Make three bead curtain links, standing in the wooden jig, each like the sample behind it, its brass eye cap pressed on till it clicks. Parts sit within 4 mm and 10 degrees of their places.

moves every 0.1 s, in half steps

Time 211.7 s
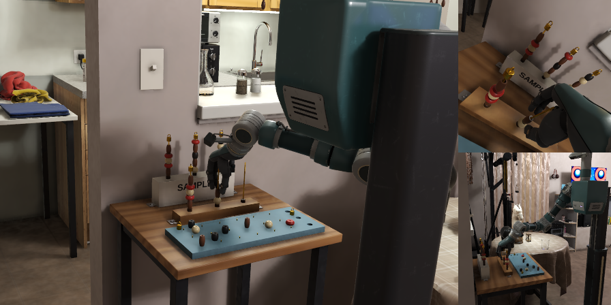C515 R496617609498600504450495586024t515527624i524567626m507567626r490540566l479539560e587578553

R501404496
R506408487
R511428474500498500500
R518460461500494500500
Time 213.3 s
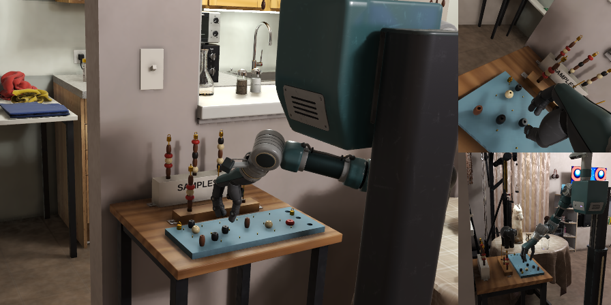C515 R502622569497600504436495577024t515527624i524567626m507567626r490540566l479539560e602585538

hold
R500512497
R500526497
R500532497
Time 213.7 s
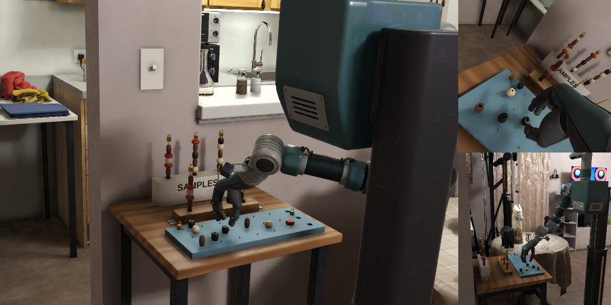C515 R502626569497600504436495577024t515527624i524567626m507567626r490540566l479539560e602585537

R500530500
R501526498
R500520497
R500510497
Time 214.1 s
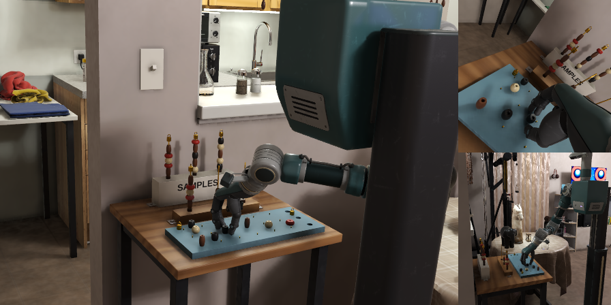C515 R502631569497600503436495577024t515527624i524567626m507567626r490540566l479539560e602586536

R500502497
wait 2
Rt500505500i500494500m500494500
hold
Rt500505500i500493500m500494500
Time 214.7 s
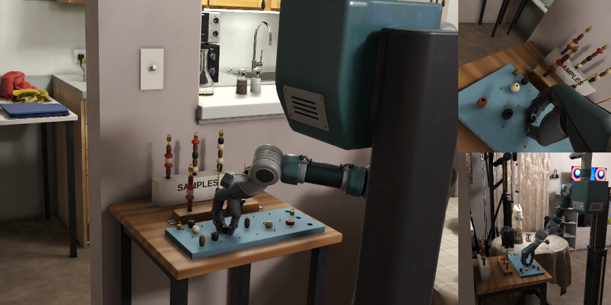C515 R502631569497600503436495577016t515531624i524562626m507562626r490540566l479539560e602586536

Rt500505500i500493500m500494500
Ri500493500m500494500
Rt500502499i500497499m499498499
Rt501507498i499497498m499498498r500500498l500500499
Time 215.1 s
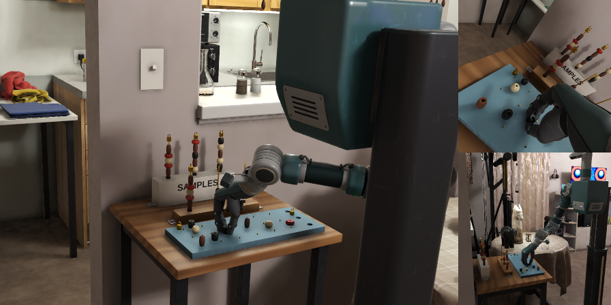C515 R502631569497600504436495577010t515532625i524557626m507558626r490540566l479539560e602586536

Rr500500497l500500497
R500494497t501508498i499496499m500497499r500500497
R500484497t501506499m500498500r500500497l501500497
R499468502t501505499l500501498
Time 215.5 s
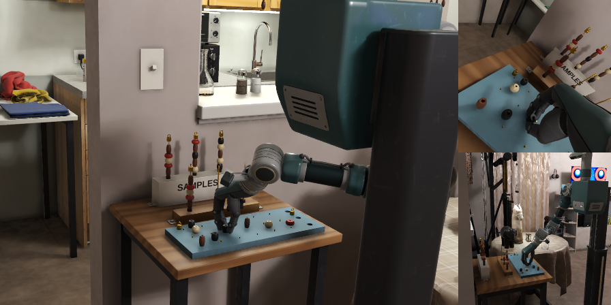C515 R502629569497600503436495577009t515533625i524558626m506558625r490540562l479539556e602586536

R497452508r500501498
R495438524498504499500
R494430547498508499500
R490426566500510500500e473480549
